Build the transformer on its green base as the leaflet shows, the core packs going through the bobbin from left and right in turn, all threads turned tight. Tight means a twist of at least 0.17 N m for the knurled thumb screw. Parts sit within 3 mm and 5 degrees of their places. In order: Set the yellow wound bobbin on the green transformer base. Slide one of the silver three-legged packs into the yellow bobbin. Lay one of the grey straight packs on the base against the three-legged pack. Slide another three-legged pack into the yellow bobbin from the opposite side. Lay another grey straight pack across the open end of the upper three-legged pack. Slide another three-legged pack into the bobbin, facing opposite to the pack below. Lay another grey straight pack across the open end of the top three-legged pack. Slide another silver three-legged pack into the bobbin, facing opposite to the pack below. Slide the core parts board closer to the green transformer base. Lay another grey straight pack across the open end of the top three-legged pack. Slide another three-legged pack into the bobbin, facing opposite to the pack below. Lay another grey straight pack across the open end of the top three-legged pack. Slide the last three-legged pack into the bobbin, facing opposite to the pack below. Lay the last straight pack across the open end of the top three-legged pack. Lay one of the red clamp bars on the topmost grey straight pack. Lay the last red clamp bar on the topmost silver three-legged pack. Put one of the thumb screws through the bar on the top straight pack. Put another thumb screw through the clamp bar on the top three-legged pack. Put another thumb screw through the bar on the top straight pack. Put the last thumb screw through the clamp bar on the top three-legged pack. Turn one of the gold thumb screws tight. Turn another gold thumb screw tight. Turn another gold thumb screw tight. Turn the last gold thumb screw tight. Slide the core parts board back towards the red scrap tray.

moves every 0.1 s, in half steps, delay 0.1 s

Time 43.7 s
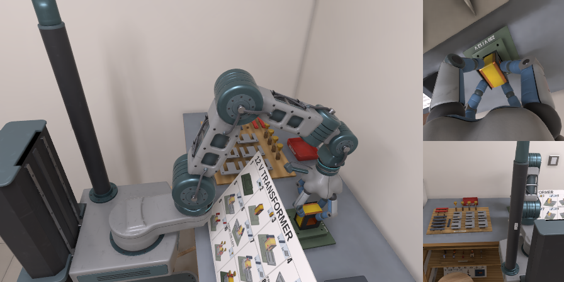C537 R581662388499600499589502546060t500461656i531500656m500540656r468500656e517566383

R500500500i490503496m502479492r508502497
R500500500i490503496m502479493r508502497
R500502500i490503496m502479493r508502497
R498504499i490503496m502479493r508502497
R498506499i490503496m502479492r508502497
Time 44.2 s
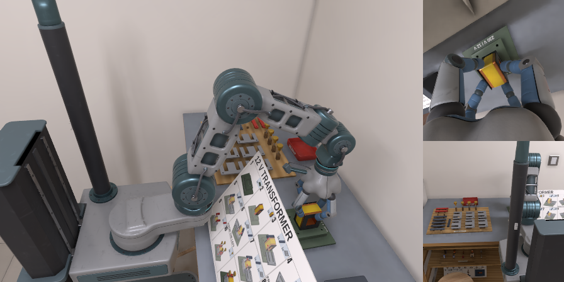C537 R581663388499600499589501546060t500461656i531500656m500540656r468500656e517566383

R500506500i490503496m502479492r508502497
R500508500i490503497m502479493r507502498
R500508500i490503496m502479493r507502497
R500508500i490503496m502479493r507502497
R500506500i490503496m502479493r508502497
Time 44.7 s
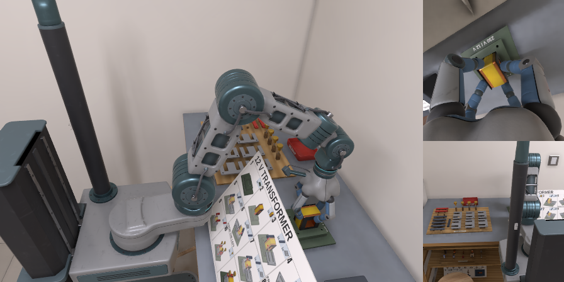C537 R581665388499600499589501546060t500461656i531500656m500540656r468500656e518567383

R500504500i490503497m502479493r508502498
Ri490503497m502479493r508502498
R500500500i490503497m502479493r508502498
R500500500i490503496m502479493r508502497
Ri490503496m502479493r508502497
R500500500i490503496m502479493r508502497
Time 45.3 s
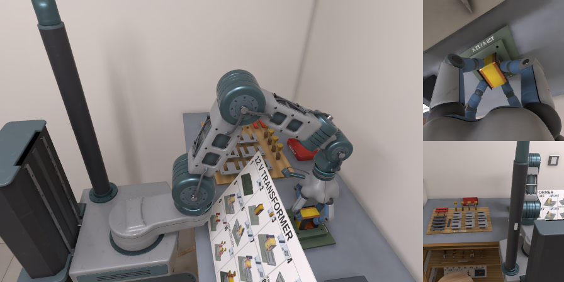C537 R581667388499600499589501546060t500461656i531500656m500540656r468500656e518567383

Ri490503496m502479492r507502497
Ri490503496m502479493r507502497
Ri490503496m502480493r507502497
R500504500t500511497i495503498m502481494r505502499
Rt500499502i511503504m502493500r488502505
Rt500479506i545502506m501519506r453501505
Rt500458505i575501494m500540505r421500490
Rt500453499i579500480m500547501r426500483
Rt500467496i550500482m500536497
Rt500482495i523500487m500522495r476500486
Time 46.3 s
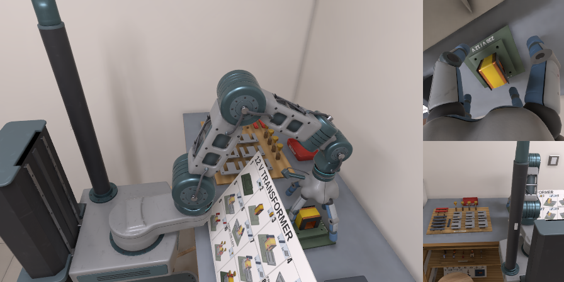C537 R581668388499600499589501546149t500414660i611500648m500582661r390500649e519567383

Ri510500492m500512497r486500489
Ri508500493
R500496500t500508500m500493499
R500486500t500512500m500489500r498500498
R500474500t500512500m500489500
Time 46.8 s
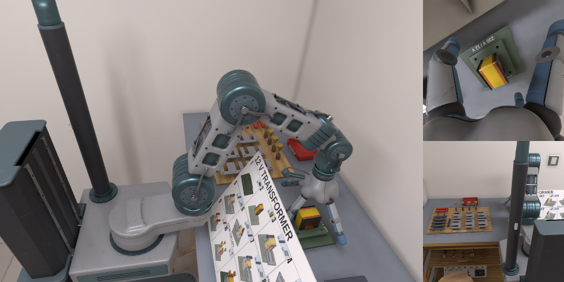C537 R581667388499600499589501546159t500411658i623500639m500589658r376500638e519567383

R497460503t500511499m500490499
R488454511502502501500t500511500m500490500
R472456530502506501500t500512500m500489500
R452464551502508501500t500512500m500489500
R434472572504510501500t500512500m500489500
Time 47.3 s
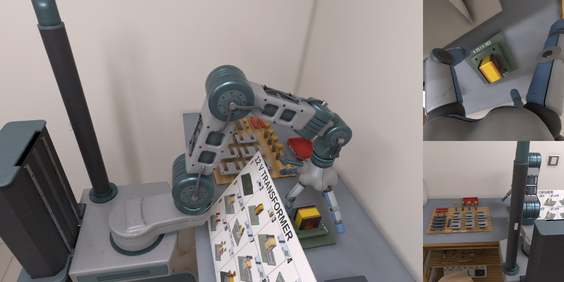C537 R575656394499600500590501543121t500432658i624500638m500571658r376500638e509564385

R423480585504512501500t500505500m500489500
R419490590506512502500t500504500m500496500
R416496593506512502500t500502500m500496500
R417502591506512502500t500505500m500494500r501500501
R417506591506512502500t500501500m500500499r500500501
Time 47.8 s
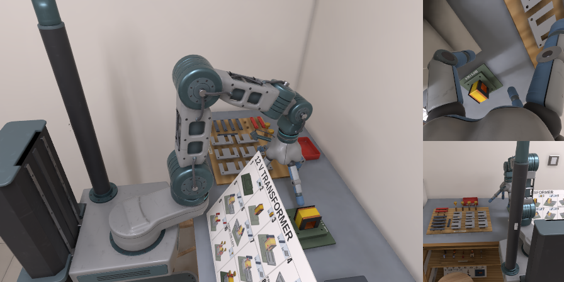C537 R556653415499600504594499534105t500439658i624500638m500563658r376500638e495562390

R416512593506512502500t500506499m500491499r501500501
R418516592506512502500t500499500m500500499r500500499
R420524586506512502500r500500499
R427530580506512502500m500503500r499500499
R438534567504510501500
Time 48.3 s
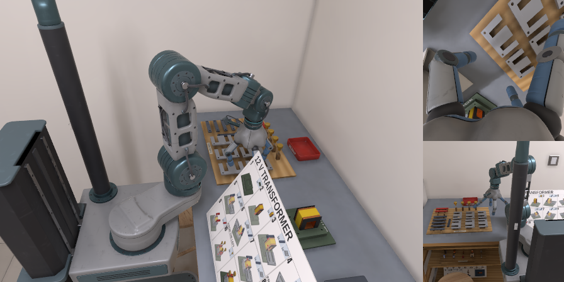C537 R533659441499600509598499521100t500441658i624500638m500559657r376500638e481561398

R452534553504506501500r500500501
R468536535504504501500
R482532521
R490524509
R497514503
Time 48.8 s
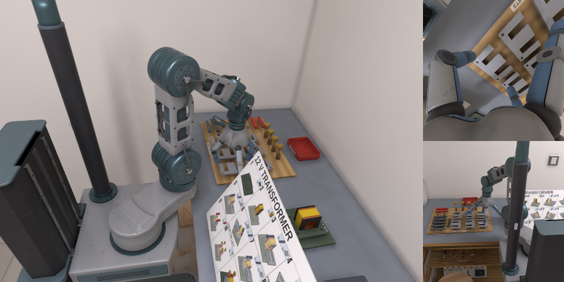C537 R525667450499599510598500518101t500441658i624500638m500560657r376500638e481561403

R500508500
R500504500
hold
hold
hold
R498518499500502500500
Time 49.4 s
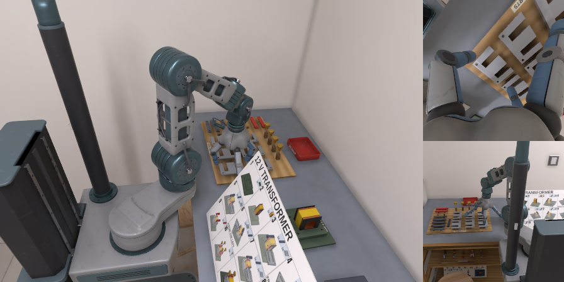C537 R524668450499599511598499518101t500441658i624500638m500560657r376500638e482561404

R498534499499502502500
R498542499
R498540499
R498530499
R498516499
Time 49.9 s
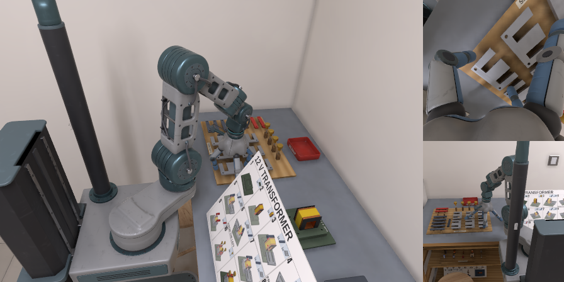C537 R524676450498599510599501517101t500440658i624500638m500560657r376500638e486562408

R498506499
R500502500
Rm500499501
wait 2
Rt500505500m500495500
hold
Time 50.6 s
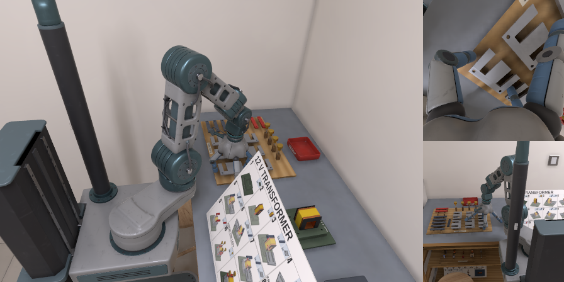C537 R524679450498599510599500517100t500440658i624500638m500560658r376500638e488562409

Rt500505500
Rt500505500m500501500
Rt500502500m500496500
Rt500505499i497500503m500490499r503500503
Ri493500506m500488499r507500506
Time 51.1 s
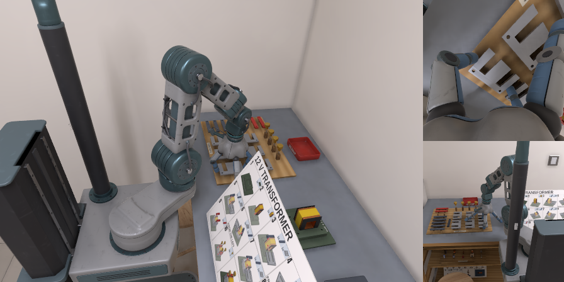C537 R524679450498599510599500517094t500446658i624500638m500558658r376500638e488562409

Rt500506499i493500506r507500506
Ri493500506r507500506
Ri493500505r507500505
R500496500i493500505r507500505
R500492500i494500504
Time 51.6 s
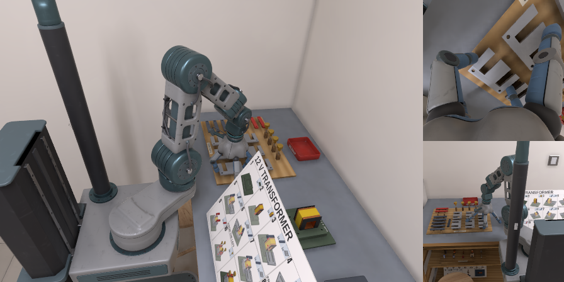C537 R524679450498599510599500517092t500446657i615500646m500556658r385500646e488562409

R501478498i493500504r507500504
R501458498i494500504r506500504
R512444491i494500504r506500504
R533438478i494500503r506500503
R560440458i497500501r503500501
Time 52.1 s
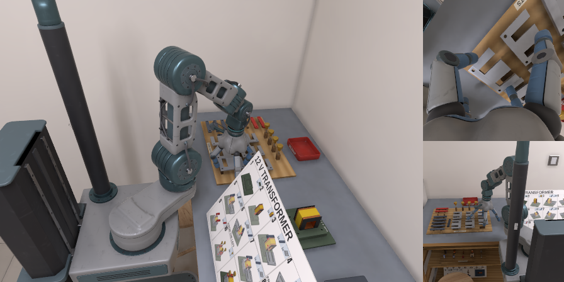C537 R525671450498599510599500517092t500446657i606500652m500556658r394500652e484562405

R583446438
R594458421i497500501r503500501
R597468411
R594476404500498500500
R591482399
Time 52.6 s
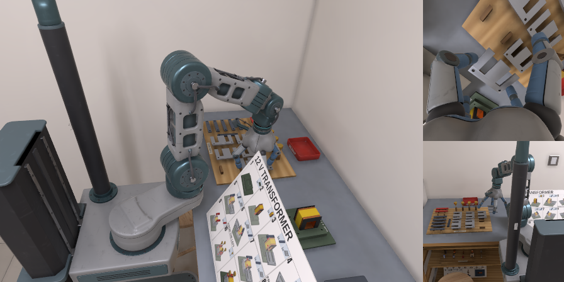C537 R545658433498599510598500517092t500446657i601500654m500556658r399500654e490561396

R586488395
R581492393
R574494388
R569498382
R563506382
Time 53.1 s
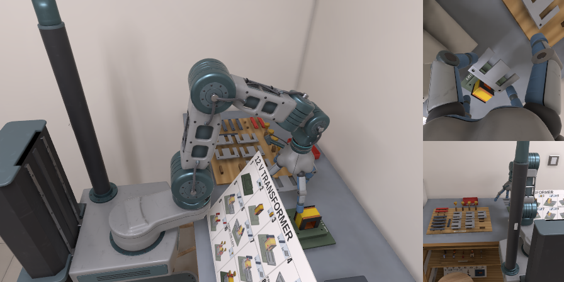C537 R568655405497599511598501518092t500446657i600500654m500556658r400500654e504563386

R556512384
R544518395
R532524410499498497500
R521532435
R510538465498500499500
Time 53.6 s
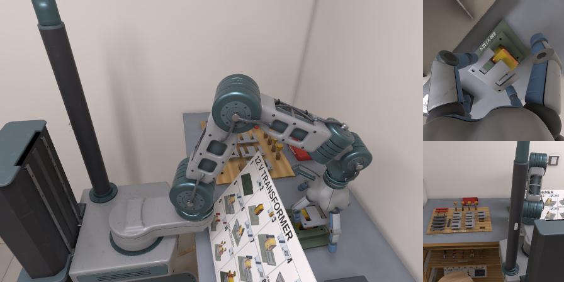C537 R581659376498599511598500519092t500446657i600500654m500556658r400500654e517566373

R505536487
R501526498
R500516500
R499508502
hold
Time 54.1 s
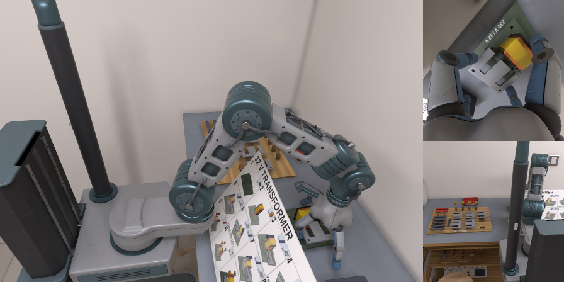C537 R583668371498599510598500519092t500446657i600500654m500556658r400500654e522568371

hold
hold
R500500500
hold
hold
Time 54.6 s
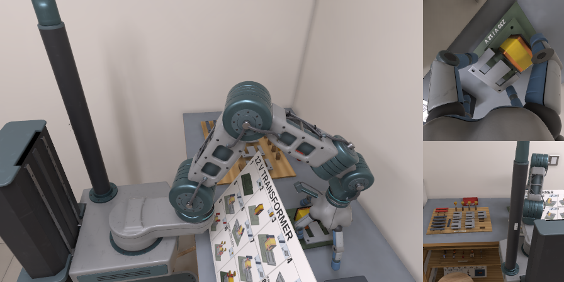C537 R583668371498599510598500519092t500446657i600500654m500556658r400500654e522568371

hold
R500500500i501500500m500491499
R503502503496500499500t500505500i502500499m500492499r498500499
R504506506494500500500i503500499m500493499r497500499
R504508506494500500500t500504500i504500498r495500498
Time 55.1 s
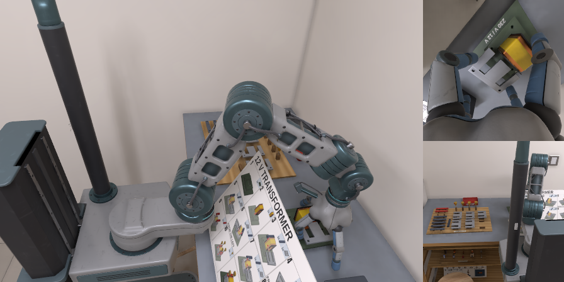C537 R583669372498600508598500519092t500445657i601500654m500556658r399500654e522568371

R503508503i505500498r495500498
R499506504i504500498m500493499r496500498
R499504504i504500498r497500498
R499502504m500494499r497500498
R499502504i502500498
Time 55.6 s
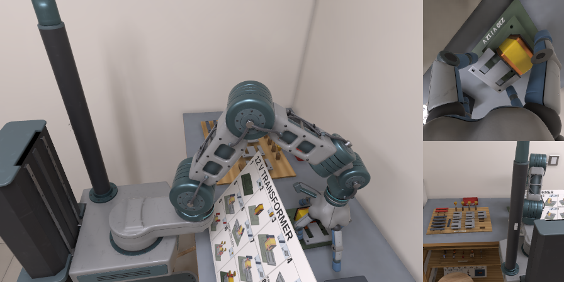C537 R583671373498600506598501519092t500445658i607500651m500556658r393500651e523569373

R498500506i502500498
R500498506
R499498508r499500499
R499500510
R498502512
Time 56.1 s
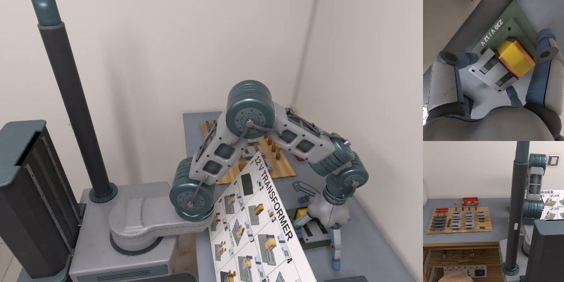C537 R583671375498600506598501519092t500446658i609500649m500557657r391500650e523568374

R498502512
R497504509
R497504508
R497504508
R497504509
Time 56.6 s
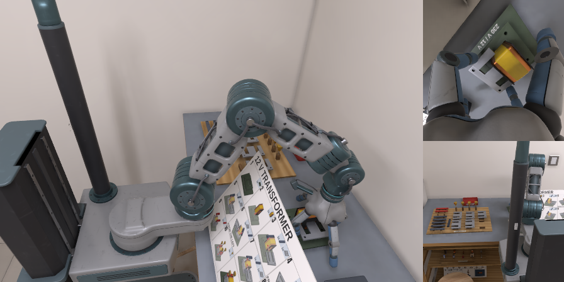C537 R583672377498600506598501519092t500446658i609500649m500557657r391500649e523569375

R499506510
R499506510
R497504509t500503500m500493500r499500500
R497506509t500504500m500495500
R499506510t500501500i512500491m500499501r487500490
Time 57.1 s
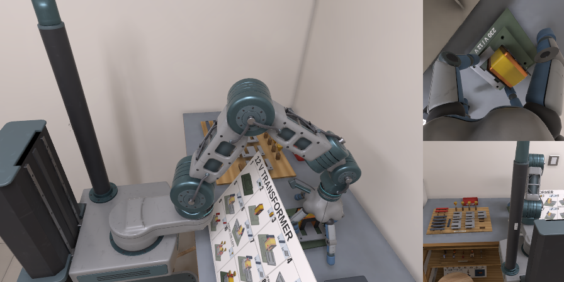C537 R582674380498600506598501519082t500450657i609500649m500550657r390500649e523569376

Rt500499500
R499502502r489500491
Ri506500495m500501500r494500495
R500500500t500498500i504500497m500502500
Rt500490500m500510500
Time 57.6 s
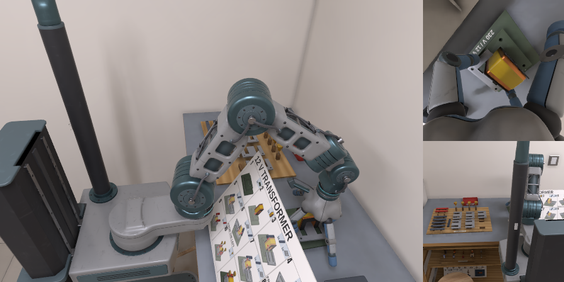C537 R582675381498600506598501519082t500450657i621500640m500550658r377500639e523569377

R501498498498500499500
R499498496496502499500t500493500
R500498494494504498500
R500500494492504497500
R502500494492502499500
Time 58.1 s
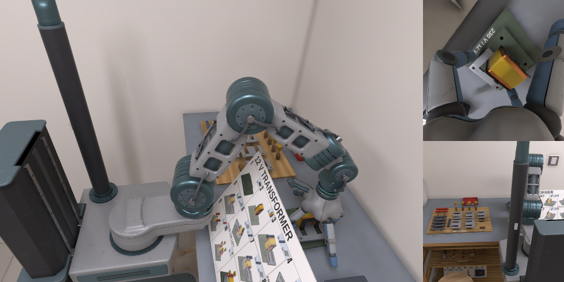C537 R582674380499600503599500517100t500440657i624500638m500560658r376500638e523569378

R501502496494502500500
R501508498
R500512500
R499510502
R500506500
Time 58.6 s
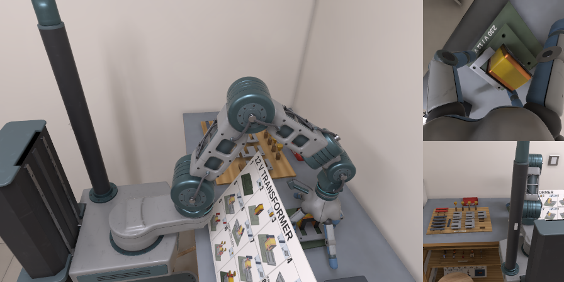C537 R582676379500600500599500516101t500440657i624500638m500560658r376500638e523569379

R500504500
hold
R500502500
hold
hold
Rt500502500m500498500
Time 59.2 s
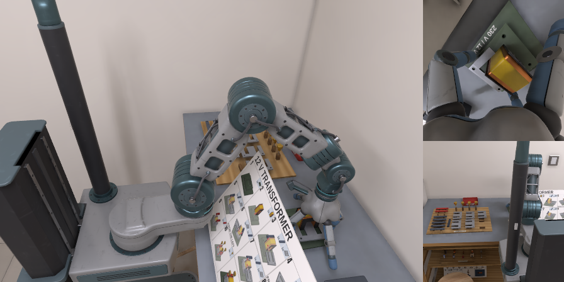C537 R582677379500600500599500516101t500440657i624500638m500560658r376500638e524569379

R500500500501498498500t500505500m500495500
R500500500501496498500
Rt500505500m500495500
Rt500499500m500495500
Rt500502500
Rt500505499i497500503m500492499r503500503
R500500500500498500500i494500505m500493499r506500506
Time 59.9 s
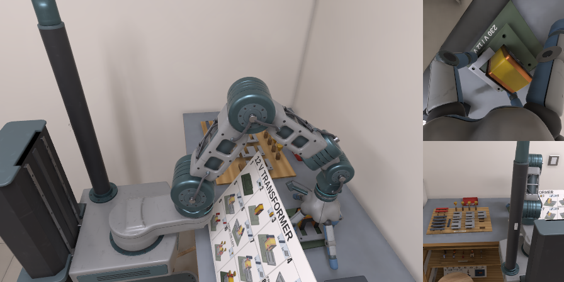C537 R582677379501600500598499518093t500444658i624500638m500556658r376500638e524569379

R501500503500496500500t500506499i493500506m500493499r507500506
R501500504500496500500i493500506m500492499r507500506
R499500508i493500505r505500504
R499500510500498500500i494500504r505500504
R498500512
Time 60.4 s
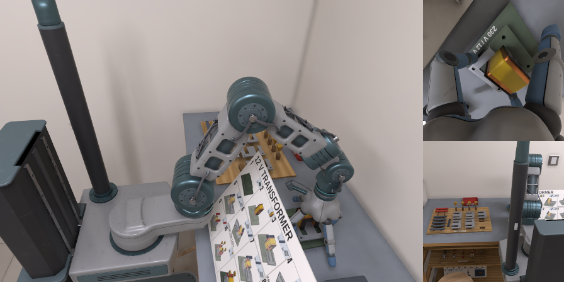C537 R582677380501600500598499520091t500445657i614500646m500555658r385500646e524569379

R498500512t500505500i495500503
R498500512i494500504
R498500512
R498500512i495500503r499500500
R497502509
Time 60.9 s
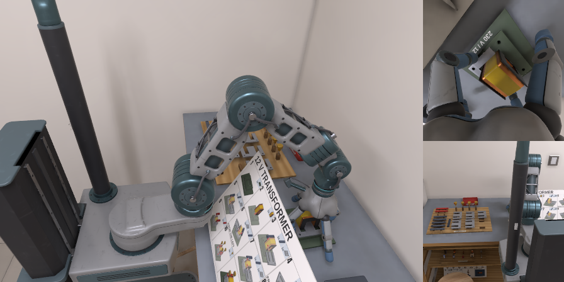C537 R582677383501600500598499520091t500445657i607500651m500555658r387500648e523569381

R497502508
R497500508
hold
hold
hold
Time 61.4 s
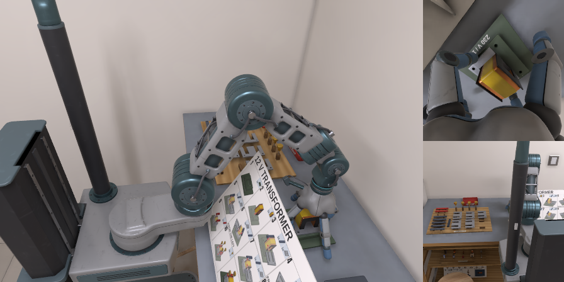C537 R581677385501600500598499520091t500445657i604500652m500555658r387500648e523569382

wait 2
R502498501
R501496503500498500500
R499498502
R499502502500498500500
Rt500506499m500493499
R499506502
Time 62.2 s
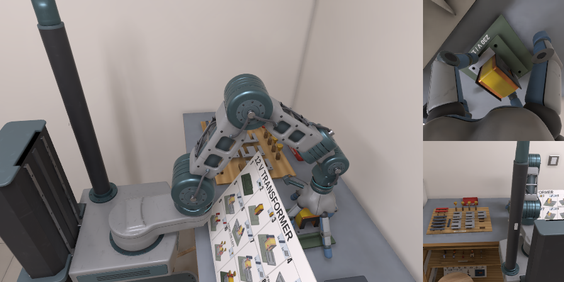C537 R581677385501600500598499522087t500447657i604500652m500553657r387500647e523569382

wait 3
R500502500t500503500m500496500
Rt500501500m500500501
R502502501t500498500m500502500
Rt500496500m500504500
R500496500t500494500i506500497m500506500r497500498
R500484500t500494500i512500492m500506500r493500494
R500464500t500496500i514500490m500503500r494500495
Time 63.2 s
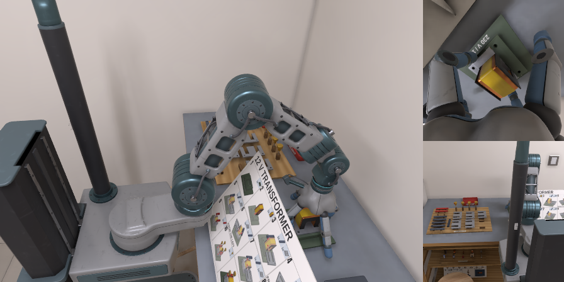C537 R581676385500600500598500522097t500442657i607500651m500558657r386500647e523569382

R500448500t500499500i513500490r494500495
R495444507500498500500i509500492r495500495
R489448519500494500500i506500495
R476460544500486500500r497500497
R463470569500480500500i502500498r498500498
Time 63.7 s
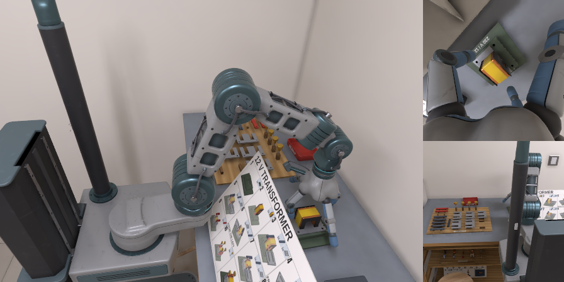C537 R580663388501600500597499525101t500440657i623500639m500560657r378500640e516566382

R448478592500472500500
R442482604500468500500
R438486609500466500500
R435490611500466500500
R435494611500464500500
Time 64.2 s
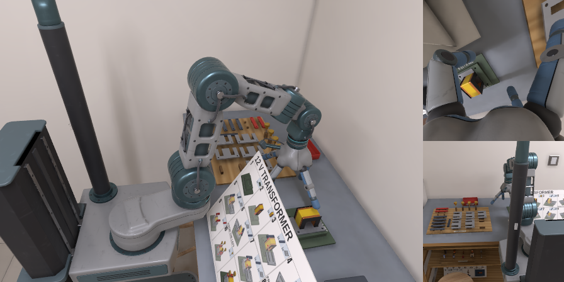C537 R565658414502600500587498550101t500440657i624500638m500560657r376500638e503563391

R437494611500464500500
R437496611499466502500
R437498611500466500500
R437500611500466500500
R437500611500466500500
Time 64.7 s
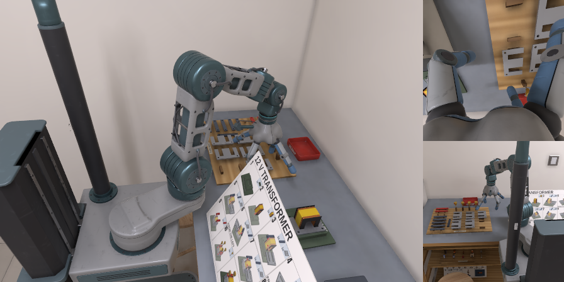C537 R548657443502600500566499575101t500440657i624500638m500560657r376500638e496562401

R437502611500464500500
R437502611500464500500
R437504611500466500500
R437506611500466500500
R437508611503466499500
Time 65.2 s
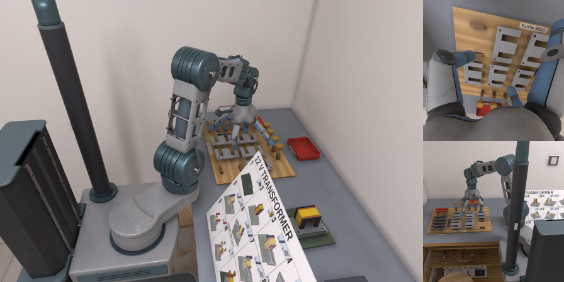C537 R532658473502600499540500592101t500440657i624500638m500560657r376500638e493565416

R437508611503466499500
R438510609500466500500
R438514609500466500500
R438516609501466498500
R439518606501466498500
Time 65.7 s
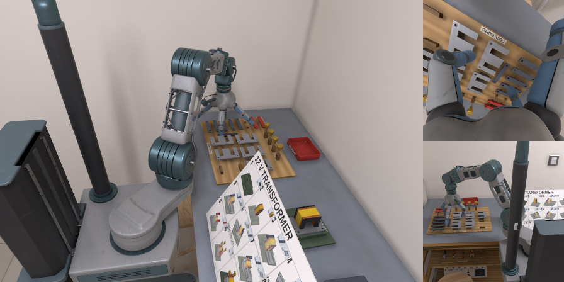C537 R515661502502600499509500600101t500440657i624500638m500560657r376500638e489571436

R445522595501470498500
R454526581502476501500
R468526561502482501500
R479524541503486499500
R487520525503492499500
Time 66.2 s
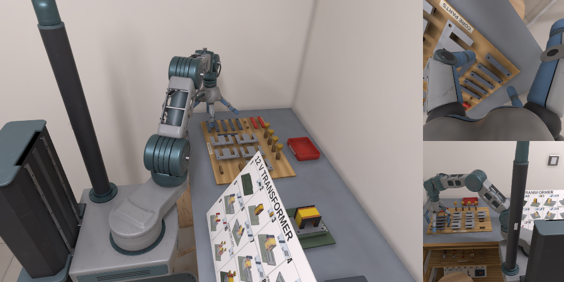C537 R503667524503600500486501599101t500440657i624500638m500560657r376500638e484584455

R493514513
R499510504500498500500
R502506501
hold
hold
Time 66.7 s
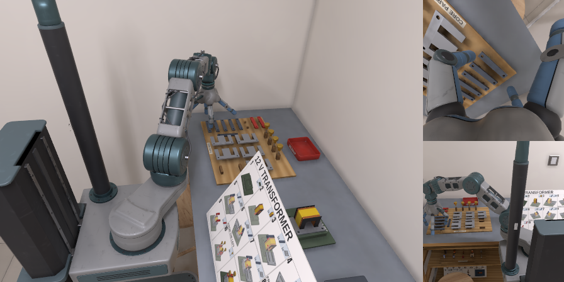C537 R501670526503600500483500598101t500440657i624500638m500560657r376500638e483587458

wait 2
R499516497
R499532497502500501500
R499540497
R499538497
R499528497
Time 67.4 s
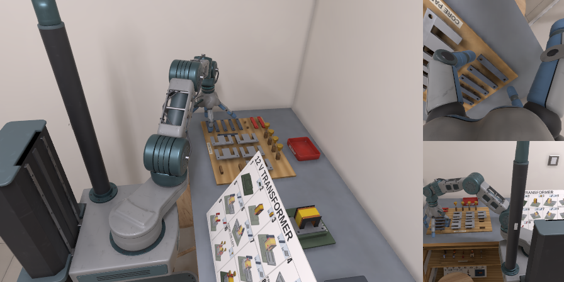C537 R501675526503600501483500598101t500440657i624500638m500560657r376500638e483588458

R500516500
R500506500
hold
hold
Rt500506500m500495500
hold
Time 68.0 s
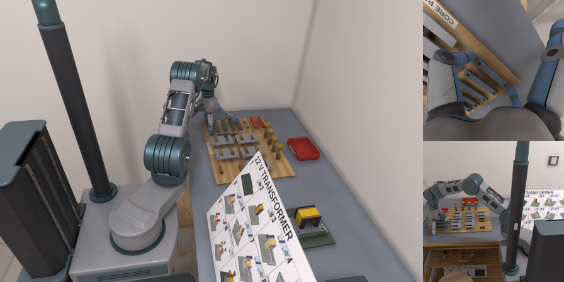C537 R501680526503600501483500598101t500440657i624500638m500560657r376500638e483589459

Rm500495500
Rt500500501m500499500
Rt500503500i498500502m500495500r501500501
Ri496500503r503500503
Ri495500504r504500504
Rt500503500i495500504m500495500r504500504
Rr503500503
